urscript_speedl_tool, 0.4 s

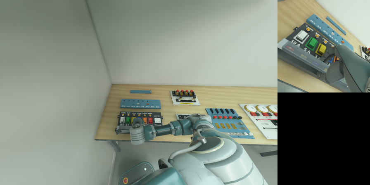R -23 678 249, -2 100 0, 4 0 100, 32, tips 15 23 125, 23 70 125, 6 70 125, -10 42 58, -22 41 53. Base. Camera 731, 0 75 66, 100 0 0

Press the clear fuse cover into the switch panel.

speedl(in_tool([0.000, 0.000, -0.047, 0.00, 0.00, 0.00]), a=5)
rq_move(166)
set_thumb([0.000, 0.000, 0.000])
set_index([0.000, 0.000, 0.000])
set_middle([0.000, 0.000, 0.000])
set_ring([0.000, 0.001, 0.003])
set_little([0.001, -0.002, 0.011])
set_base([0.000, 0.000, 0.000])
